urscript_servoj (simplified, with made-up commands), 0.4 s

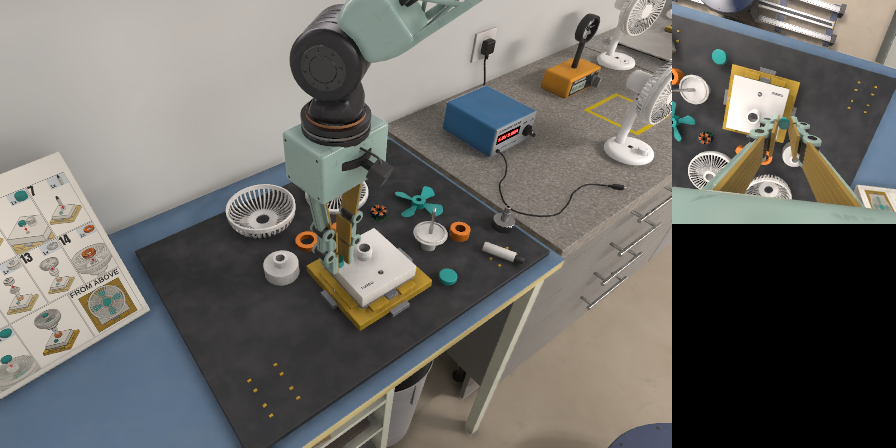R joints 52 41 89 0 50 30, 556 -674 115, 1 0 -100, 99 13 1, 20. Torso joints 53. Camera 850 -235 689, -40 -60 -69, -82 57 -2
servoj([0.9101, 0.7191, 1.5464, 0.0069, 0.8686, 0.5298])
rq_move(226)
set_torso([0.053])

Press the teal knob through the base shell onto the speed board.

servoj([0.9322, 0.6630, 1.6521, 0.0061, 0.8335, -0.0162])
rq_move(239)
